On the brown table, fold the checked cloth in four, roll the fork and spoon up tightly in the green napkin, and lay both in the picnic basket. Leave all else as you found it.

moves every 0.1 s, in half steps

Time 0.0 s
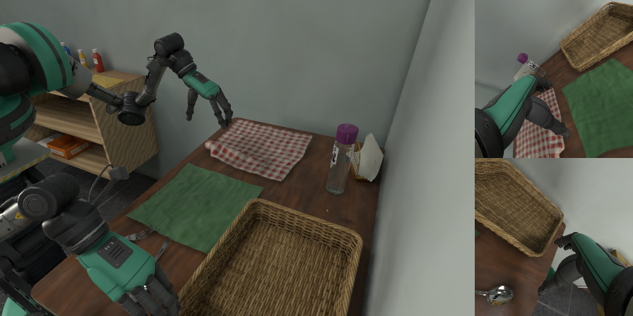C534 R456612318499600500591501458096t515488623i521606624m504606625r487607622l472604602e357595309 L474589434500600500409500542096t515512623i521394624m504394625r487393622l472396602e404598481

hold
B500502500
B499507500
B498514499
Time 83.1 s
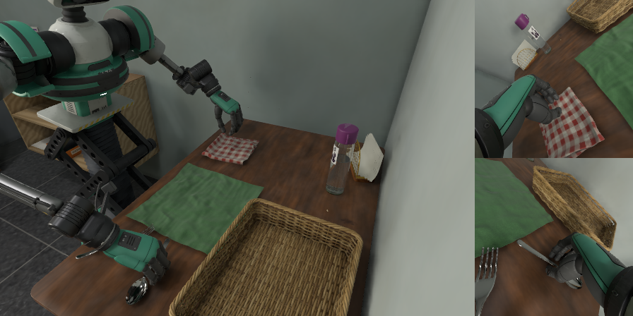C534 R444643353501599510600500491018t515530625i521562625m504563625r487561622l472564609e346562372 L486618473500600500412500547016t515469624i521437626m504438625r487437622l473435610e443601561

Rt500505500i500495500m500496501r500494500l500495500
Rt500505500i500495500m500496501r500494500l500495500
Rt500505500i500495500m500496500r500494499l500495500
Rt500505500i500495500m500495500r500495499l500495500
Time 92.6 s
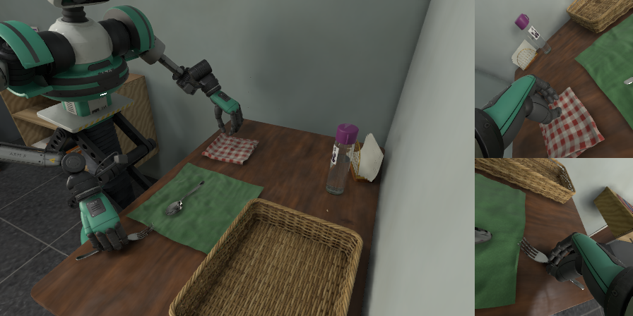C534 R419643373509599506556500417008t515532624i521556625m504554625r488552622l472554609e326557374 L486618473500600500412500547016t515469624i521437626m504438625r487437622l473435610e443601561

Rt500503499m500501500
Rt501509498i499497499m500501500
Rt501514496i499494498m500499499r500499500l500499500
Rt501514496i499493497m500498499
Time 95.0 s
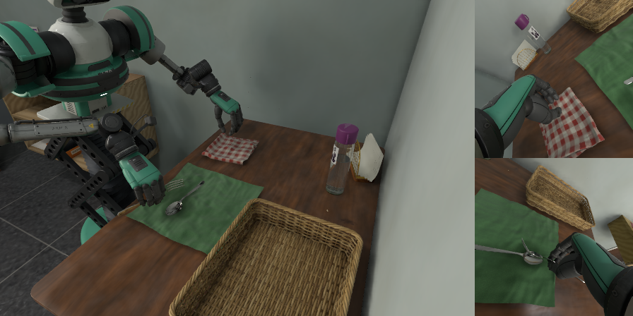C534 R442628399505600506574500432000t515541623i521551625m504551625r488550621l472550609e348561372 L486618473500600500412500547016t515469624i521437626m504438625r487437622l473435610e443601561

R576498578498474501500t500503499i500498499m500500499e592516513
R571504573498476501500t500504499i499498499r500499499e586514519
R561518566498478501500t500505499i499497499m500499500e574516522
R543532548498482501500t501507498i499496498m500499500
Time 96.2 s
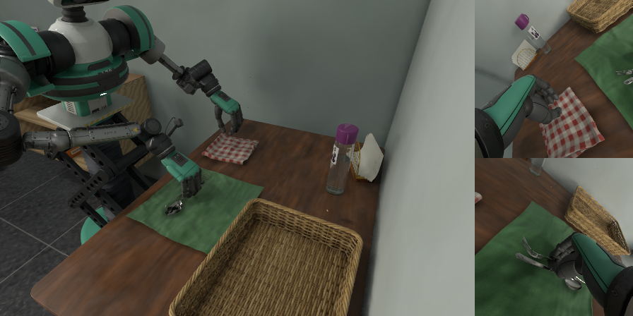C534 R460639418503600505587500451000t515542623i521551625m504550624r488549621l473549609e370569378 L486618473500600500412500547016t515469624i521437626m504438625r487437622l473435610e443601561

Rt500503499i499498499
Rt500500499i500500499m500501500
Rt500499500i500501500r500501500l500501500
Rt500498500i500501500m500502500r500502500l500502501
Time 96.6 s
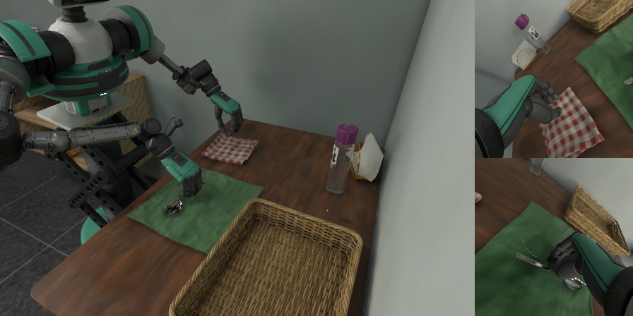C534 R460639418503600505587500451000t515541623i521552625m504550624r488549621l473549609e370569378 L486618473500600500412500547016t515469624i521437626m504438625r487437622l473435610e443601561

Rt500498500i500502500m500503500r500503500l500503501
Rt500497500i500503500m500503500r500504500l500504500
Rt500490500i500510500m500511500r500511500l499510500
Rt500489501i500509500m500511501r500512501l499513500
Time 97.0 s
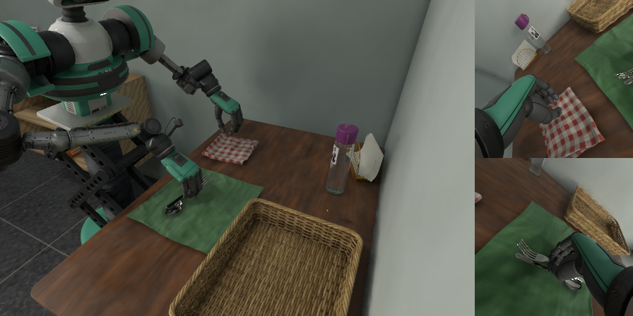C534 R460639418503600505587500451006t515536623i521557625m504556624r488555621l473555609e370569378 L486618473500600500412500547016t515469624i521437626m504438625r487437622l473435610e443601561

Rt500492501i500507500r500509501
Rt500498501l500507500
R498490501r500502500l500503500
R498474501
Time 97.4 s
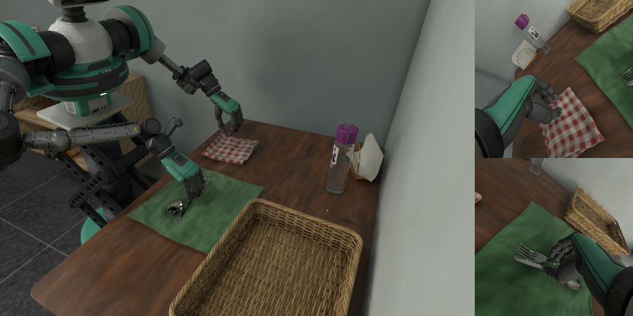C534 R460638418503600505587500451020t515529625i521564625m504564625r488564621l473567610e370569378 L486618473500600500412500547016t515469624i521437626m504438625r487437622l473435610e443601561

R494456496 L497500499
R483440489 L494502496
R463446476498500501500e460466478 L479506486
R438470462e436468477 L458514470
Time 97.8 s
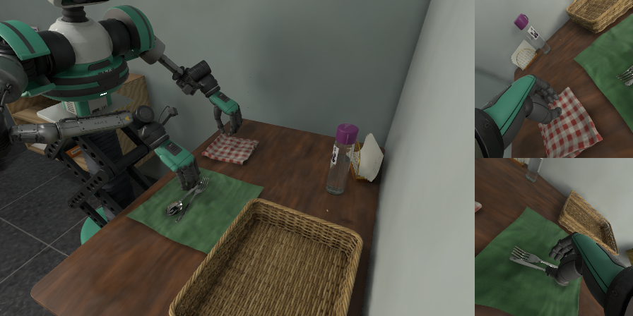C534 R456628415503600504587499451020t515529625i521564625m504564625r488565621l472567610e365564375 L485618471500600500412500547016t515469624i521437626m504438625r487437622l473435610e443602560

R422492453497498504500 L438520453
R418500450 L423522443
R418504450496498502500 L417524439
R421504451496500502500 L415526440
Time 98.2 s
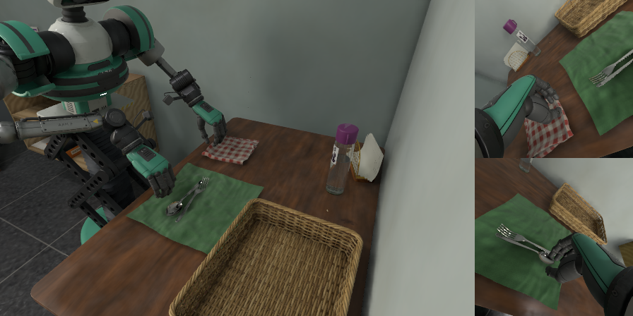C534 R440627405502600502587500452020t515529625i521564625m504564625r488565621l472567610e346559372 L470623461500600500412500547016t515469624i521437626m504438625r487437622l473435610e439606551

R428504456497500504500 L422524445
R441502463497498504500 L436520454
R460500475 L458514470
R481500489 L482506487
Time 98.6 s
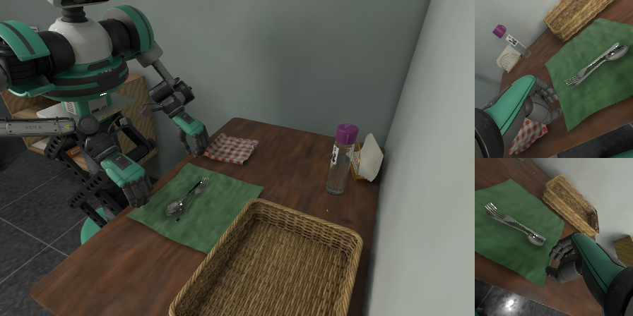C534 R428628398500600500588500452020t515529625i521564625m504564625r488565621l472567610e331555373 L457627452500600500412500547016t515469624i521437626m504438625r487437622l473435610e435610543

hold
hold
L500500500
R500508500t500495500i500506500m500506500r500505500l500505500 L498508501500502500500t500506500i500495500m500494500r500494500l500494500
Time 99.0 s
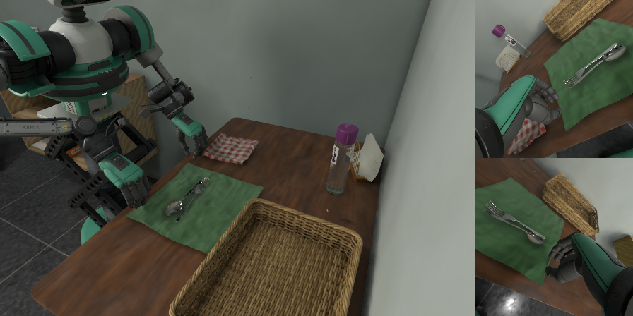C534 R426628397500600500588500452020t515529625i521564625m504564625r488565621l472567610e331555373 L456627451500600500412500547016t515469624i521437626m504438625r487437622l473435610e435610542

R500524500t500489500i500511500m500511500r500511500l500511500 L497524504t500511500i500489500m500489500r500490500l500490500
R501540502500502500500m500510500 L499540507500502500500t500512500i500488500m500488500r500489500l500490500
R502550504 L499552507m500493500r500492500l500493499e493502526
R502552504 L501554506500502500500i500497500r500496500
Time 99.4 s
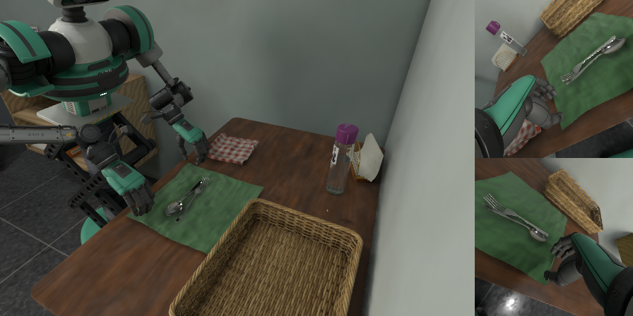C534 R426635397500600500587501451041t515519625i521574625m504575625r488575621l473577610e333558373 L456635452500600500412500548040t515480624i521425626m504425625r487425622l473424609e433611546

R502548504 L500548504l500498500
R500536500 L499536503
R500526500 L498524501
R500514500 L498514501
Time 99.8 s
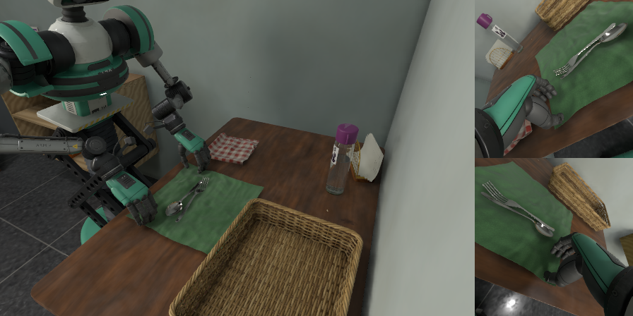C534 R427643398500600500588500452043t514518625i521575625m504575625r488576621l473578610e335561373 L456643452500600500413500549042t514482624i521425625m504425625r487424622l473422609e432611549

R498510501 L498510501t501500500
hold
hold
Rt502500500 L500510500
R499508498501502502500 L500510500501500502500
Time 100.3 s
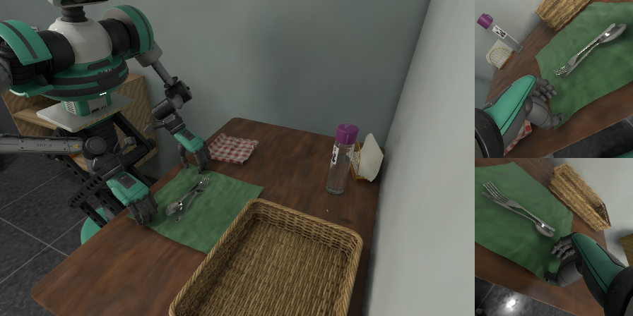C534 R427643398500600500588501452042t514518624i521575625m504575625r488576621l473578610e336561373 L455643452500600500413500549042t514481624i521425625m504425625r487424622l473422609e431611549

R499508498502502504500
Rt502500500 Lt502501501i501500500
Li501500500
Rm500501501
Ri499501500
Ri499502501
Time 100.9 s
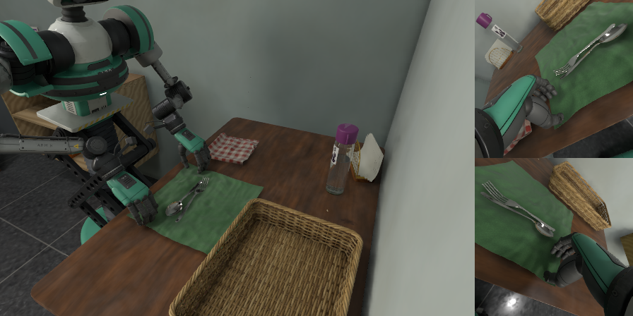C534 R427643398499600501587501451042t515518624i521574625m504575625r488576621l473578610e336561373 L455643452499600500413500549042t514481625i521425625m504425625r487424622l473422609e432611549

L500508500501500502500
R497510499t501501501 L500508500502500504500t503501500
R497510499 L500508500504500503500
R497510499501500502500m501501501 Lm500499501
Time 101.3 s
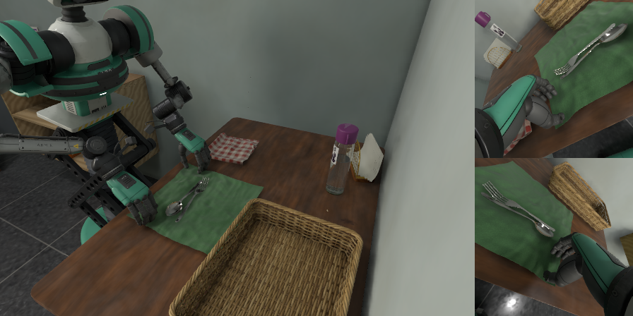C534 R427643398499600501587501451041t516519625i521575626m504575625r488576621l473578610e336561373 L456642452498600500413498549042t517482625i521425625m504425625r487424622l473422609e432611548

Rm501501501 Lt499500500
Ri500502500
Rt500499500 Lm499499501
L498510501500500500500t499500500
Ri501501500 L498510501499500498500i499500500
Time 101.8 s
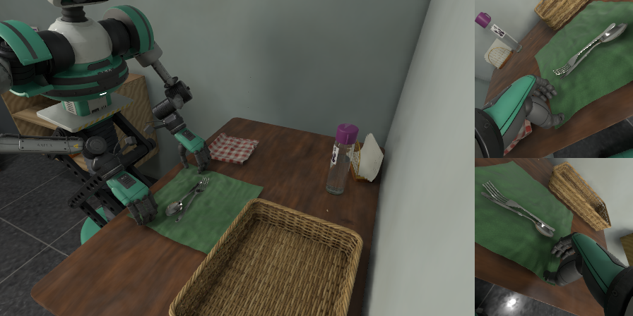C534 R427643398499600501587501451042t516519625i521576626m505575625r488576621l473578610e336561373 L455643452499600500413499549042t516482625i521425625m504425625r487424622l473422609e432611548

Rt499500499m500502501
Rm499502501 Lt499500500
Rt499499500
R497508499 Li501500500m500499500
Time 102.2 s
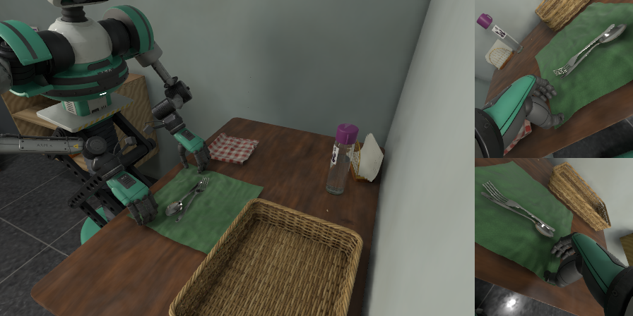C534 R427643398499600501587501451042t515519624i521576625m504575625r488576621l473578610e336561373 L455643452500600499413500549042t515482624i521425625m503425625r487424622l473422609e431611549

Ri500500501
R497510499500500500500t499499500
Ri499500500 Lm501499501
hold
Ri500500499
L500508500501500502500
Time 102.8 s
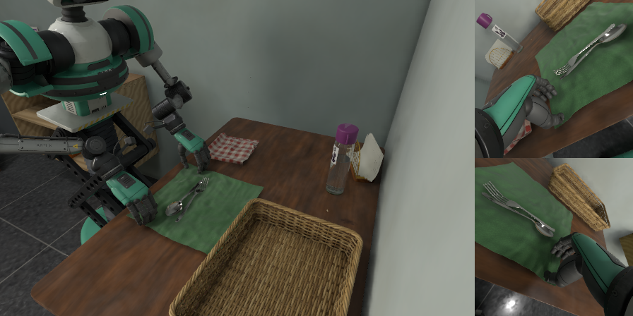C534 R427643398500600500587500451042t515519624i521576625m504576625r488576621l473578610e336561373 L455643452500600500413500549042t515482624i521425625m504425625r487424622l473422609e431611549

hold
hold
R497510499500500500500t500502500i500498500m500498500r500498500l500499500 Lt499497500i500502500m500502500r500503500l500502500
Rt500504500i500496500m500495500r500495500l500496500 Lt500495500i500505500m500505500r500505500l500504500
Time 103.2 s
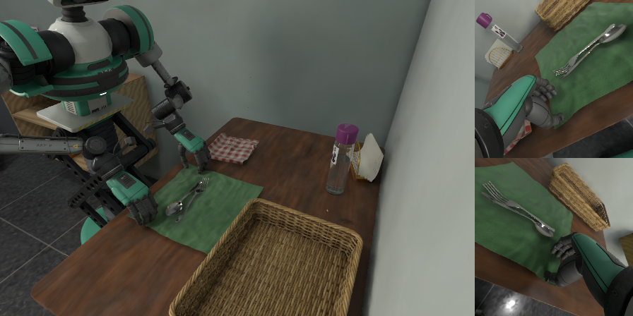C534 R427643398500600500587500451042t515519624i521575625m504575625r488575621l473577610e336561373 L455643452499600500413500549041t515482624i521425625m504425625r487425622l473422609e431611548

Rm500495500 Lt500495500r500505500l500504500
Rt500504500i500496500m500495500r500495500l500496500 Lt500495500i500505500m500505500r500505500l500504500
Ri500496500m500495500r500495500l500496500 Lt500495500i500504500m500505500r500505500l500504500
Rt500504500i500496500m500495500r500495500l500496500 Lt500495500i500504500r500505500l500505500
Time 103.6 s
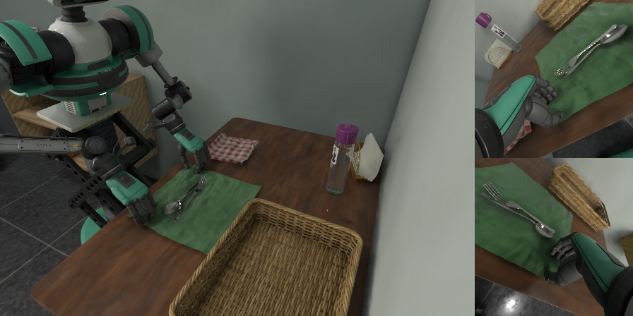C534 R426643398500600500587500452034t515520624i521570625m504569625r488569621l473572610e335561373 L455643452499600500413499549031t514477625i521431625m504432625r487432622l472428609e431611548

Ri500496500m500495500r500495500l500495500 Lt501495500i500504500m500504500r500505500l500505500
Rt500505500i500496500m500495500r500495500l500495500 Lt501495500i500504500m500504500r500505500l500505500
Ri500496500m500495500r500495500l500494500 Lt501494500i500504500m500504500r500505500l500505500
Rt500506500i500496500m500495500r500495500l500494500 Lt500494500i500505500m500505500r500505500l500506500
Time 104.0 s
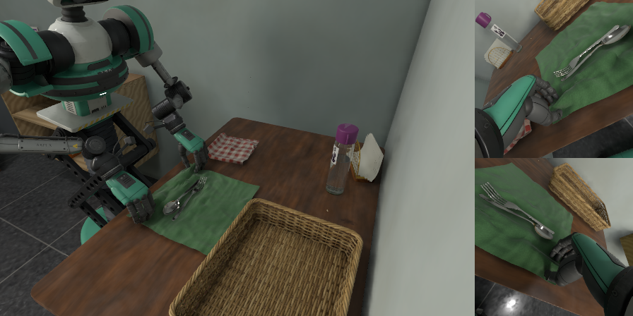C534 R426643398500600500587500452027t515521624i521565625m504562625r488562621l473566610e335561373 L455642452499600500413499549021t515473625i521436625m504437625r487438622l472434609e431611548

Ri500496500m500495500r500495500l500494500 Lt500494500i500505500m500505500r500505500l500506500
Rt500506500i500496500m500495500r500495500l500494500 Lt500494500i500505500m500505500r500505500l500506500
Rt500507500i500496500m500495500r500495500l500494500 Lt500494500i500505500m500505500r500505500l500506500
Rt500507500i500496500m500495500r500495500l500494500 Lt501494500i500505500m500505500r500505500l500506500
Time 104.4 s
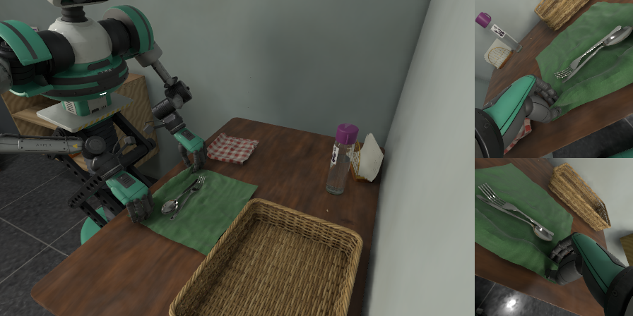C534 R426643398500600501587500452019t515524625i521560625m504556625r488556622l472558610e335561373 L455642452499600500413499549009t514466625i521442625m504443625r487445622l472442610e431611548

Rt500508500i500496500m500495500r500495500l500494500 Lt501494500i500505500m500505500r500506500l501506500
Rt501509499i500496500m500495500r500495500l500494500 Lt501494500i500505500m500505500r500506500l501506500
Rt501509499i500496500m500495500r500495500l500495499 Lt500493500i500506500m500505500r500505500l500505500
Rt501509499i500495500m500495500r500496500 L503510501t500492499i500506499m500505500
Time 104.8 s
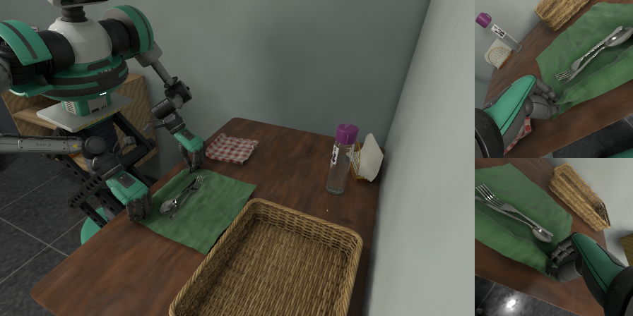C534 R426643398500600500587500452006t515531625i521555625m504550625r487549622l472550609e335561373 L455642452499600500413499549000t515461626i522447626m504449626r487452622l472450610e431611548

R501510497t500507500i500495500 Lt500494498i499503499m500501499
Rt500506500i500495500 Lt502481493i498510496m500505497
Rt500506500i500495499 Lt504467485i498517492m501509495
Rt500508500 Lt506457477i498522489m501511494
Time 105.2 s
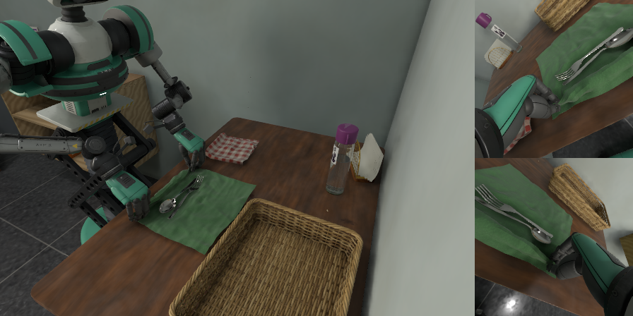C534 R426643398500600500588500452000t515535625i521549625m504547626r487547622l472549609e335561373 L455642452499600499413499549000t514461626i520449626m504451625r487453622l472451610e431611548

Rt500508499
Rt501512496i499495498m501498498 L503510501
Rt503526489i498487494m501494496
Rt505538481i497480490m501490494
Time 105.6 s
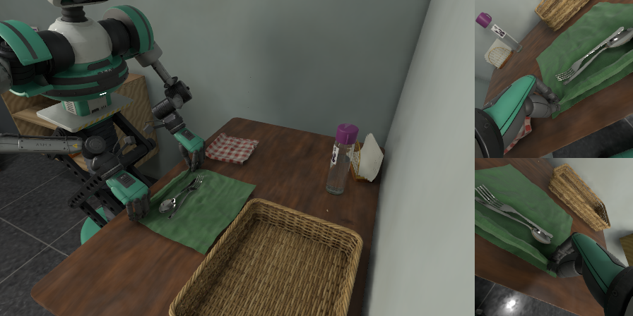C534 R427643399500600500588500452000t514537625i519549625m504547625r487547622l472549609e335561373 L455642452499600499413499549000t515460625i521448626m507449626r487453622l472451610e431611549

Rt506541478i499478489m501489494
hold
hold
hold
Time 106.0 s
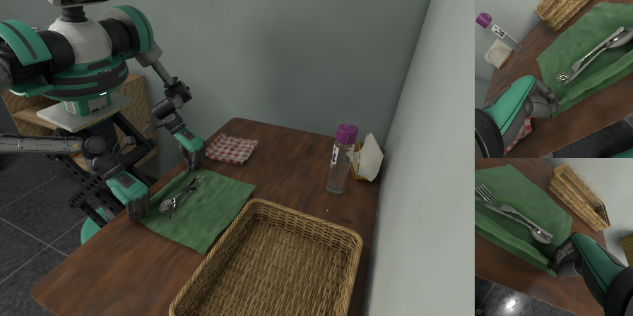C534 R427643398500600500588500452000t515538625i521549625m505547625r487547622l472549609e335561373 L455642452499600499413499549000t515460625i521448626m507449626r487453622l472451610e431611548

R499500498 L502498499502500499500
R500486500 L503486496
R506468499498502501500 L507468492
R510454497 L512454489502498499500
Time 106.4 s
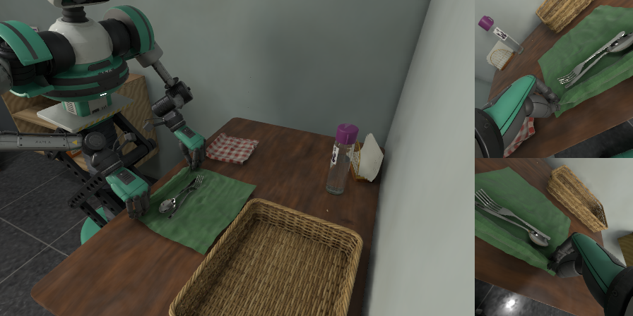C534 R427639398500600500587500451000t515538625i521549625m505547625r487547622l472549609e335560373 L456638451499600500413499549000t515460625i521448626m507449626r487453622l472451610e432611547

R521454489502500504500 L524454485503498501500
R537464481503500505500 L536464479503500505500
R551480472505500509500 L549480473505500509500
R556492469505500511500 L556492469505500511500
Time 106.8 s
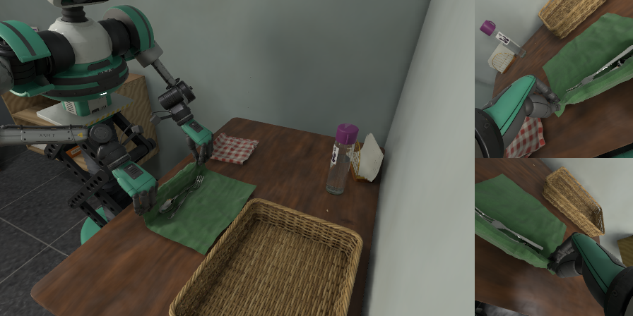C534 R435632394495600502587506451000t515538625i521549625m505547625r487547622l472549609e339559372 L464632447495600504412494548000t515460625i521448626m507449626r487453622l472451610e436609539

R558498468506500512500 L558500468506500512500
R554504470506500512500 L554504470506500512500e527474457
R551512472510500515500 L549512473507500514500e534468460
R545520474511500517500e561504505 L545518474509500518500e535464464
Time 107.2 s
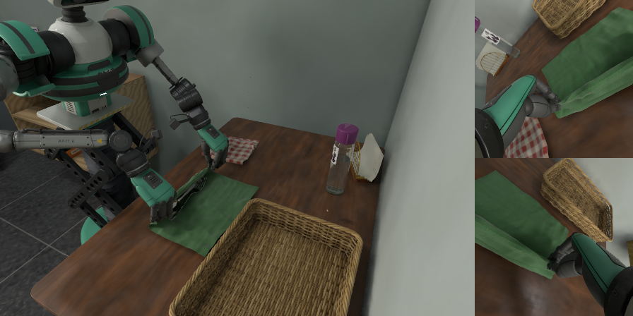C534 R446634388484598509586518452000t515538625i521549625m505547625r487547622l472549609e351561372 L475634441485598509414482547000t515460625i521447626m507449626r487453622l472451610e442603530

R540526477510500520500 L541526479510500520500e526468459
R533530481510500520500 L534530483510500520500e515472459
R525528487509500518500 L525528487508500516500
R518522491506500512500 L517520489506500512500
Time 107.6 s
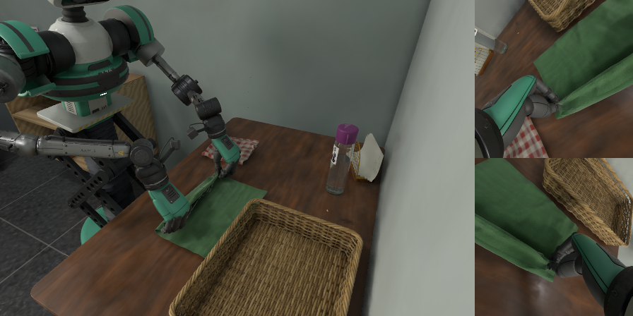C534 R452640384471594515582533454000t515538625i521549625m505547625r487547622l472549609e363562374 L481639437472595516417468546000t515459625i521447626m507449626r487453622l472451610e446597522

R509512495504500507500 L509512495504500507500
L504504498
hold
R498500501499500498500
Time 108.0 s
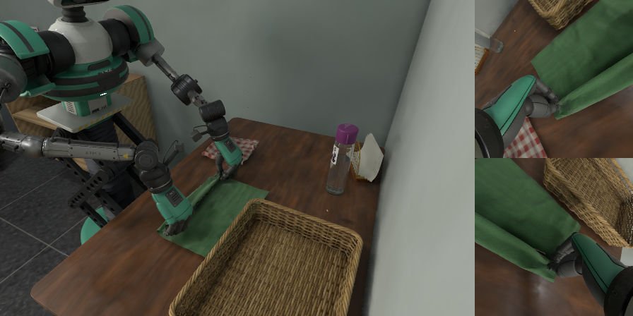C534 R452641384469594517582535454000t515539625i521549625m505547625r487547622l472549609e366563375 L482640437470594517418465545000t515459625i521447626m507449626r487453622l472451610e446596519

hold
hold
hold
Rt505536481i498481490m500491494r500501500l500501501 Lt505463481i498521490m498511494r500499500l500499500
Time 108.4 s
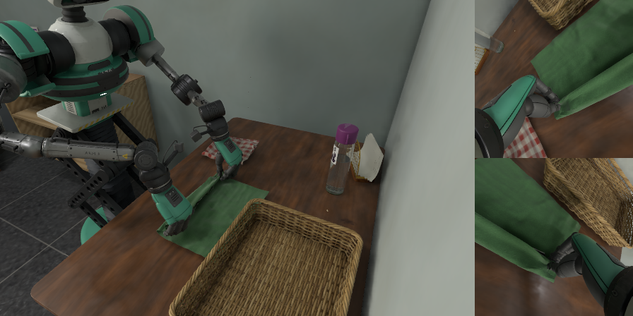C534 R452641384470594516582534454000t515539625i521549625m505547626r487547622l472549609e366563375 L482640437470594517418466545000t515459625i521447626m507449626r487453622l472451610e446596519

Rt503520491i499493496m500501497r500507500l498507501 Lt503481491i499509496m498503497r500493500l499494500
Rt501500498i500509501m499510499r500510500l500512501 Lt501501498i500495499m498493499r500491500l499488501
Rt500492500i500512501m498512500r500512500l500512500 Lt500510499i500488500m499489499r500488500l500488500
Rt500489501i500512500m498513501l501508500 Lt500512500i500490499m499489500l501492500
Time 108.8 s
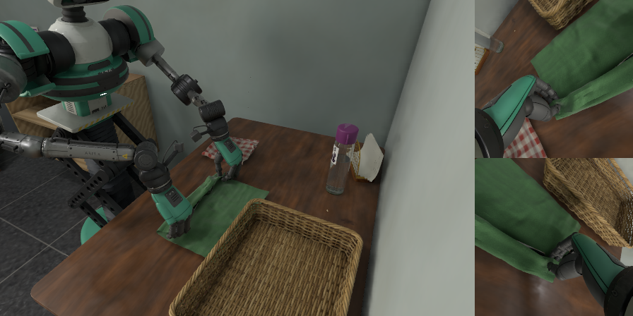C534 R452641384470594516582534454008t516536624i521560626m505559625r487559622l472561610e366563375 L482640437470594517418466545009t515464624i521439626m504441625r487442622l472439610e446596519

Rt499492501i500506499m499507501r500506500l501505499 Lt500509501i500494500m499494501r500494500l501495499
Ri500501499m499502500 Lt500503501i500500499m500499501
Li500501500
R505498497498500496500m500499500 L504498498498500496500t500499500
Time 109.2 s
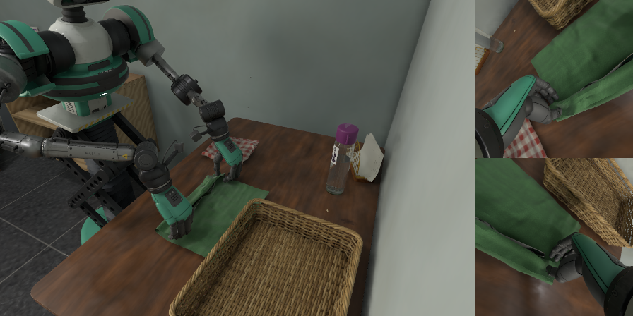C534 R452641384470594516582534454017t515531624i521563625m504563625r487563622l473565609e366563375 L482640437470594517418466545017t515470625i521437625m504438626r487438622l472436609e446596519

R512494494495500489500 L511494495495500489500
R518488491491500482500 L518488491490500480500
R521480489487500475500t500501500 L523480488485500474500
R518464491484500472500 L520464490484500472500
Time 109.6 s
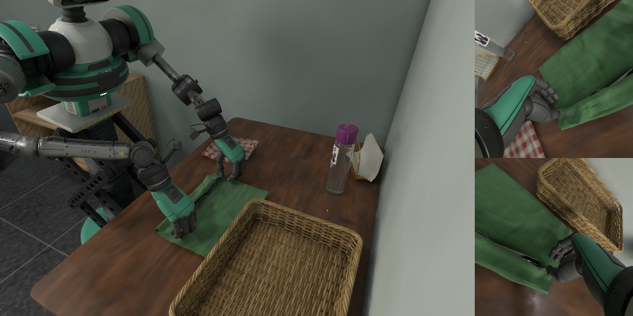C534 R457638382483598509586519452016t515531624i521562625m504562625r487563622l473565609e363563375 L486638435484598509414482548016t515469625i521437625m504438626r487438622l472435609e446597522

R509444495484500472500 L509444495485500474500
R515434490488500477500 L517436494486500478500
R538438474491500482500 L540440482491500482500
R559452461495500489500e529486503 L563454470495500489500
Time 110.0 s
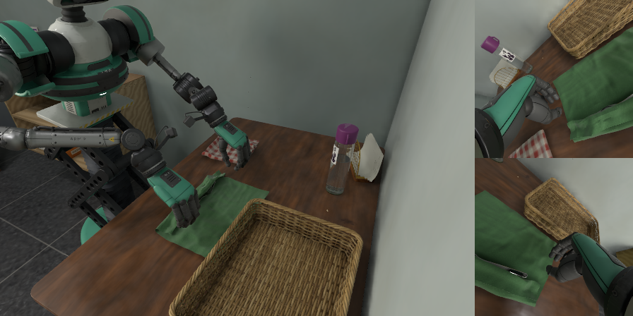C534 R463625378499600500587501451016t515532624i521562625m504562625r487563622l473565609e359560373 L493625431499600501413499549016t515469625i521437625m504438626r487438622l472435609e448596524

R565472460497498495500 L568470465
R549486468 L552486474
R522494486 L525494487
hold
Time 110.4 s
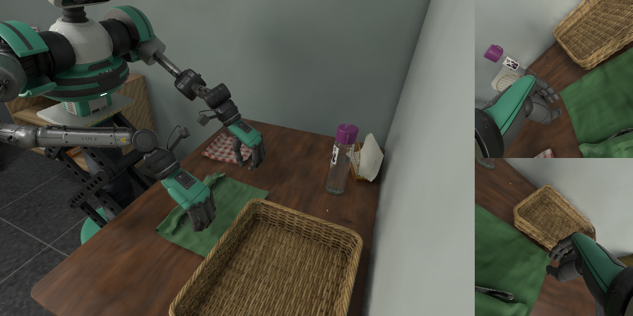C534 R472623372500600500588500452016t515532624i521562625m504562625r487563622l473565609e366559375 L502623427499600501413499549016t515469625i521437625m504438626r487438622l472435609e451590517

R498498501
hold
hold
hold
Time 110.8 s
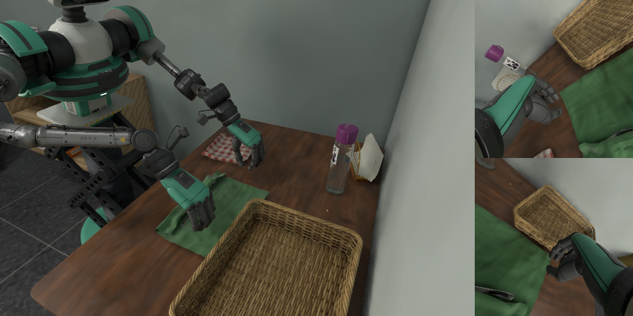C534 R472623372500600500588500452016t515532624i521562625m504562625r487563622l473565609e366559375 L502623427500600500413500548016t515469625i521437625m504438626r487438622l472435609e451590517

hold
L501498502
L501500502
hold
L500500500
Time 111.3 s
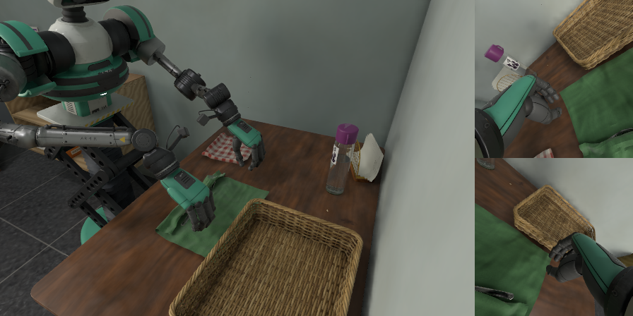C534 R471623372500600500588500452016t515532624i521562625m504562625r487563622l473565609e366559375 L502623427500600500413500548016t515469625i521437625m504438626r487438622l472435609e451590517

hold
R498502501 L500502500
R497518499500502500500 L500518496
R498538496 L501538488500502500500
R498558496501504502500 L502556481499504498500
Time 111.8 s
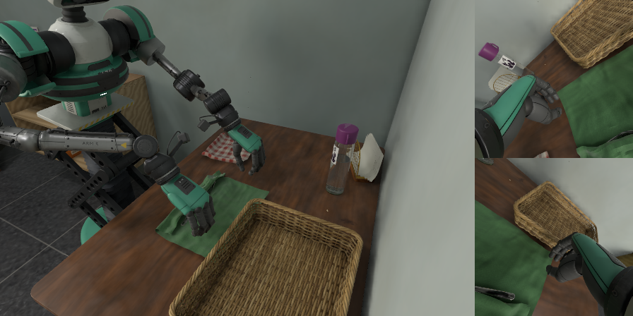C534 R471628372500600500587500451016t515532624i521562625m504562625r487563622l473565609e367561375 L502628425500600500413500549016t515469625i521437625m504438626r487438622l472435609e450591517

R497568495500506500500 L502566479499506498500
R498564496500504500500 L502562486
R497552499 L501550493
R495538503e505508504 L497538499
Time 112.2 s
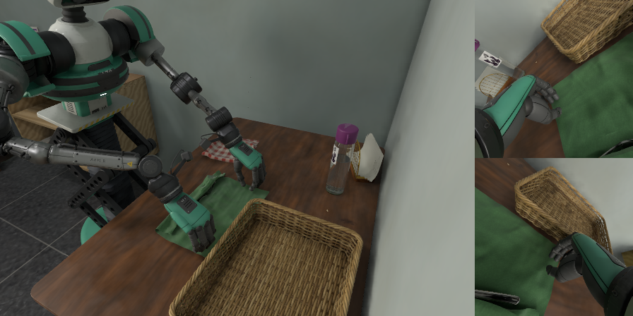C534 R471641371499600500586501449016t515532624i521562625m504562625r487563622l473565609e368566377 L502640423500600500414500551016t515469625i521437625m504438626r487438622l472435609e447592514

R492528506 L491528505
R483514511 L481514512
R472506516 L475506517e501516529
R466502517 L470502520
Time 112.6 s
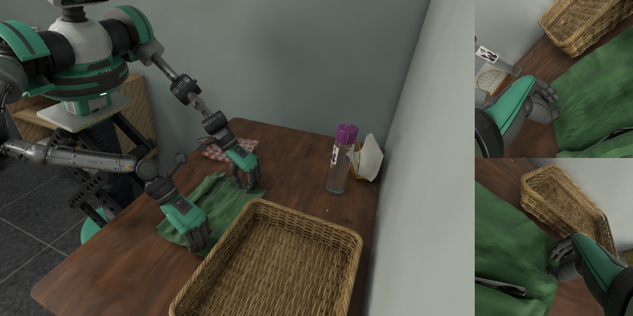C534 R467643374500600500586500449015t515533624i521562625m504562625r487563622l473565609e366567376 L498643425501600500414501551015t515468624i521437625m504438626r487438622l472435609e446595517

R470498516t501498500 L471498517
R482484509 L483484511
R498468501t500498501 L498468501t500501500
R516460492 L517460489
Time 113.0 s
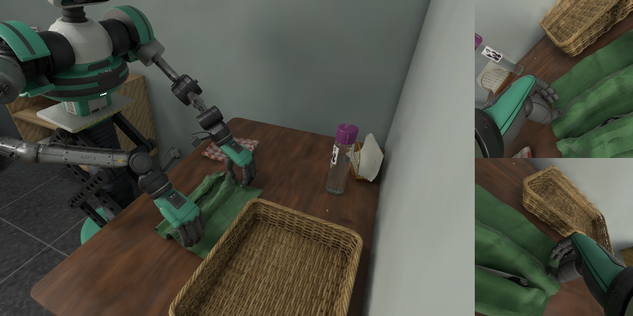C534 R464639375500600500586500449017t515530625i521562625m504562625r487563622l473565609e362565375 L496639427501600500414501551016t515469624i521437625m504438626r487438622l472435609e446597521

R526464485t500501500 L527464482
R531474482 L529474483
R528482485 L526482485
R516490492 L516490492
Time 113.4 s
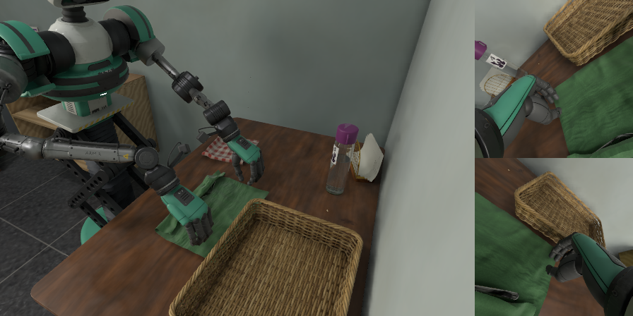C534 R470634372499600500586501449016t515532624i521562625m504562625r487563622l473565609e366564376 L502634423500600500414500551016t515469624i521437625m504438626r487438622l472435609e448592515

hold
hold
R498500501
hold
